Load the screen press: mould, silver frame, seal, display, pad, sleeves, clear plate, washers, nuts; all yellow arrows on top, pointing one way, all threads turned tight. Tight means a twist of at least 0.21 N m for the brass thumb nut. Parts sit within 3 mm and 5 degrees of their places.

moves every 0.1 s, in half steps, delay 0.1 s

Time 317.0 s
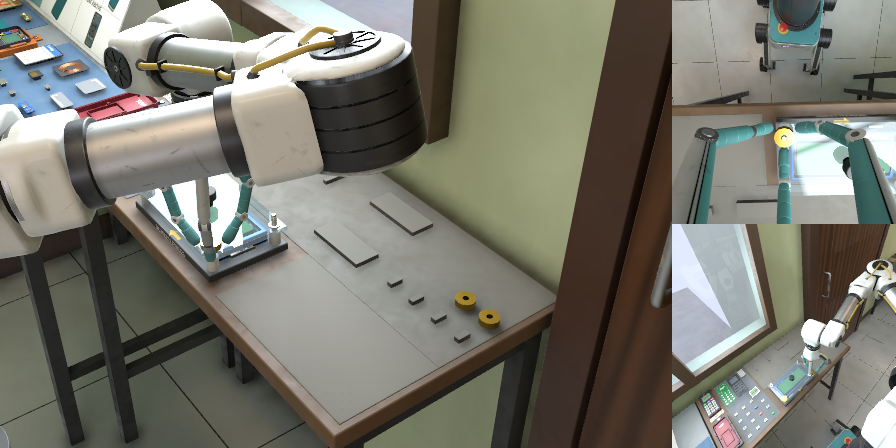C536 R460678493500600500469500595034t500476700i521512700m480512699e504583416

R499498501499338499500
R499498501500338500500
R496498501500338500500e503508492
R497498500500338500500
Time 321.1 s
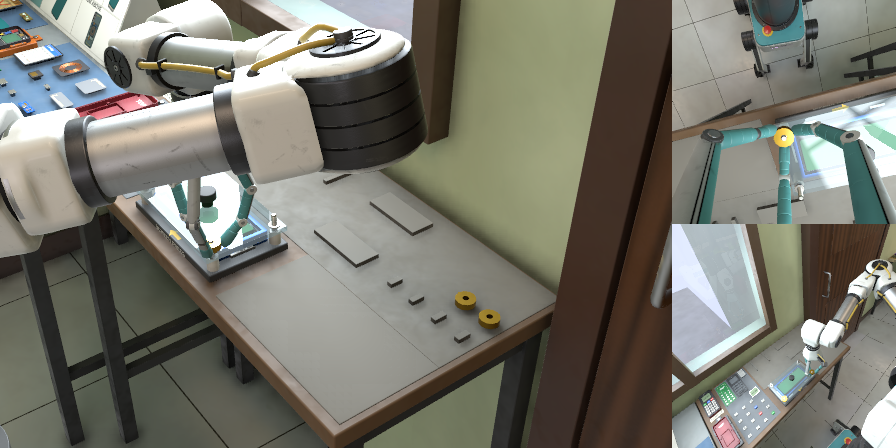C536 R460678493500600500536500593022t500483699i515509700m485509699e504582416

R497500500500664500500e499490496
R497500500500664500500
R497498500500664500500
R499498501500662500500i488492495
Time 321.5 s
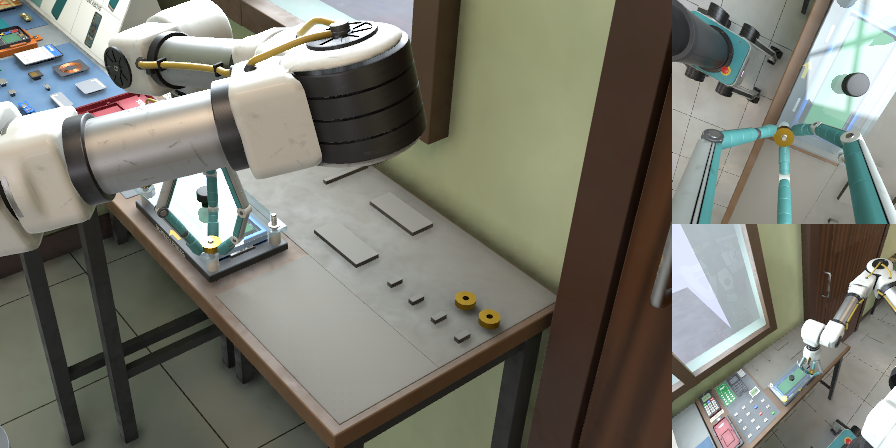C536 R460678493500600500596500530022t500483699i515509700m485509699e504581416

R499498501501646499500t500507498i490493496m507493497e499494496
R497498500501564499500t500503499i497498499m502498499
R497498500501468499500t500499500i501500500m500501500
R497498500500392500500t500499500i502501500m499501500e501504493
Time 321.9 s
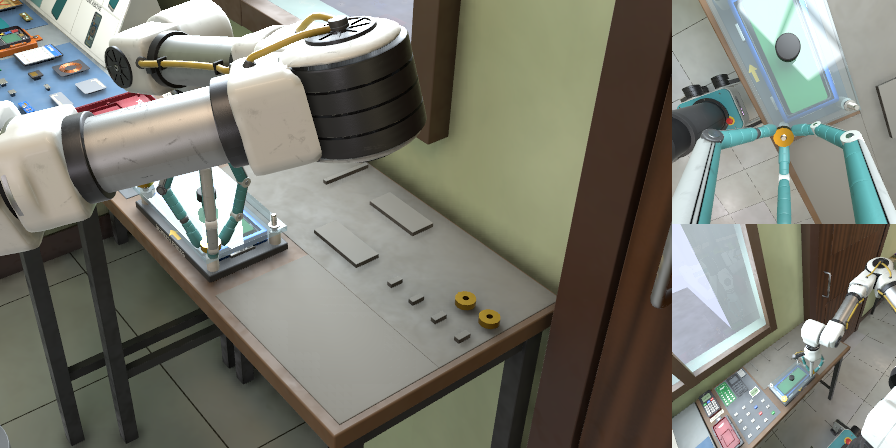C536 R460678493500600500595500467023t500482700i515510700m485509699e503580416

R499494501499356499500t500498500m498501500
R497492500499344499500t500498500i502500500m498501500
R497492500499340499500t500496500i504502500m496502500
R497492500500338500500e500508494
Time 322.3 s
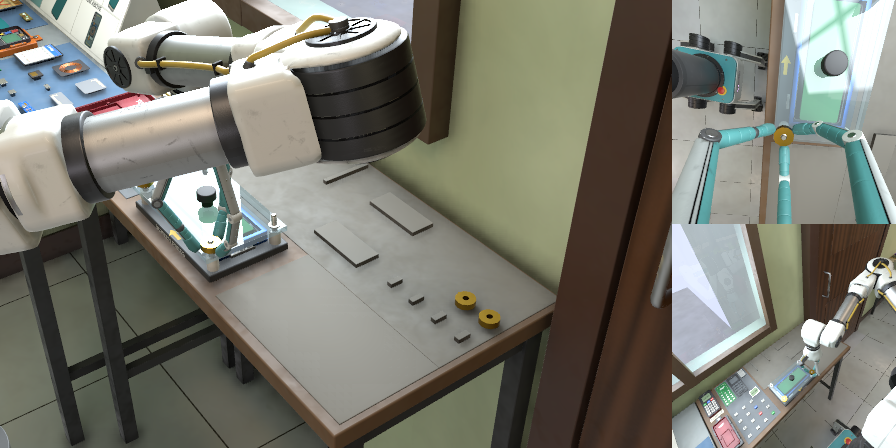C536 R460678493501600500591499541028t500479700i517511700m483511699e504581416

R497492500500336500500e500502492
R499492501500336500500i501500500
R496492501499338499500
R497494500499338499500
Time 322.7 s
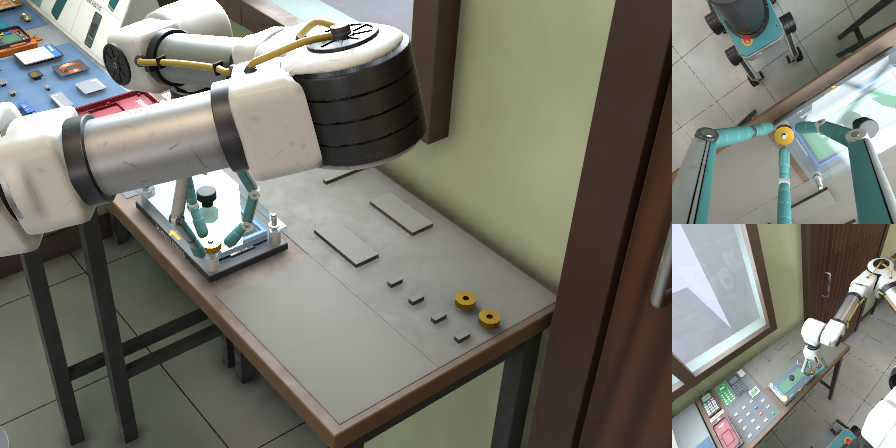C536 R460677493500600501525499597035t500476700i521512700m480512699e504582415

R499496501499338499500e503510494
R499496501499338499500
R499498501499338499500
R497498500499338499500e503510494
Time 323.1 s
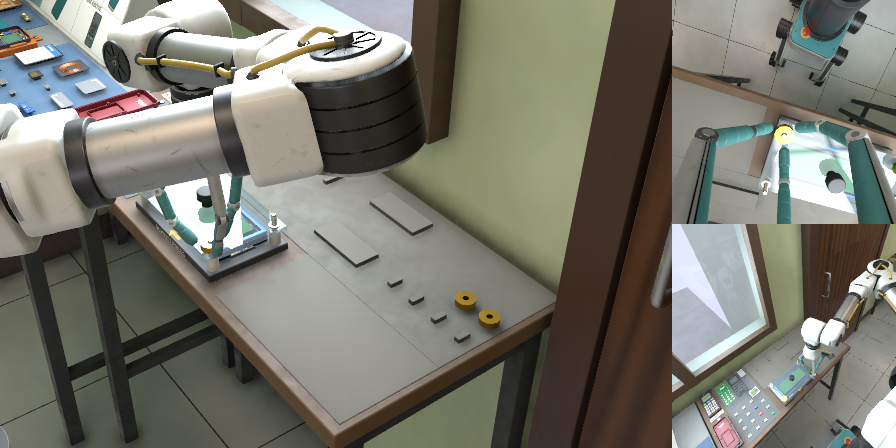C536 R460676493500600500440500580035t500476700i521512700m480512699e504583415

R497498500499336499500
R497498500500336500500e501510493
R496498501500336500500
R496498501500338500500
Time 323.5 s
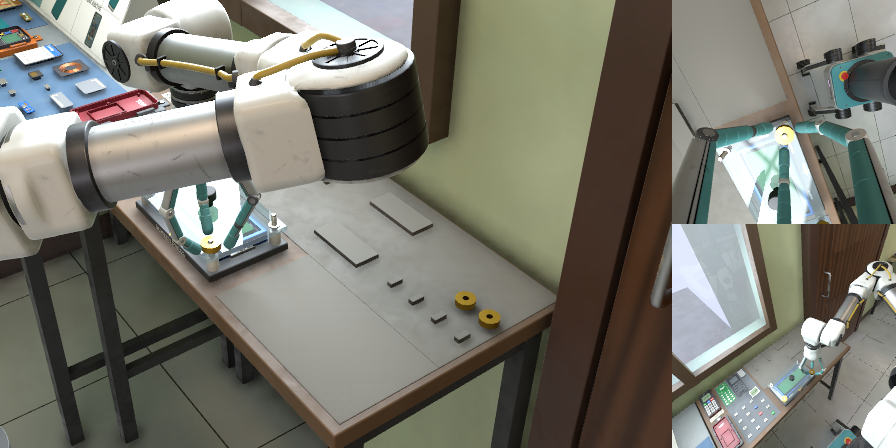C536 R460676493500600500400500503035t500476700i521512700m480512699e504585415

R497498500499338499500e501508496
R499498501499338499500
R499498501499338499500
R497498500500338500500e500506494
